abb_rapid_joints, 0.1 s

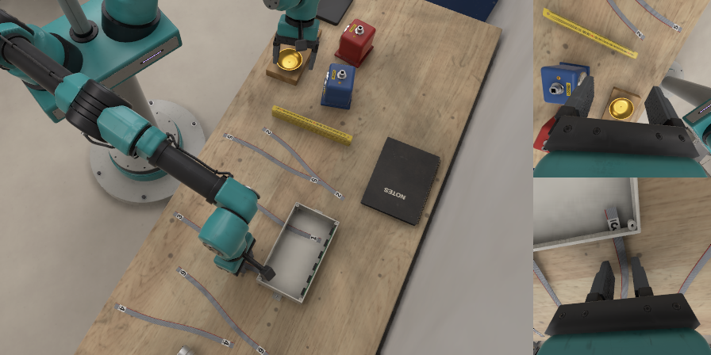R joints -14 75 35 -19 65 -5, 873 -65 21, 16 8 -98, 42 -91 0, 29. L joints 4 19 106 -2 41 -56, 580 338 172, 24 -30 -92, -77 -64 1, 80. Camera 1109 -176 1144, -30 24 -92, 63 78 0
T_ROB_R: MoveAbsJ [-14.4,75.3,35.2,-19.0,65.3,-4.5], vmax, fine, tool0;
T_ROB_R: g_MoveTo 28.6;
T_ROB_L: MoveAbsJ [3.9,19.4,106.0,-1.7,40.7,-55.6], vmax, fine, tool0;
T_ROB_L: g_MoveTo 80.0;

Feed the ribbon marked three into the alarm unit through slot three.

T_ROB_R: MoveAbsJ [-14.4,71.0,44.0,-19.9,64.3,-2.8], vmax, fine, tool0;
T_ROB_R: g_MoveTo 31.6;
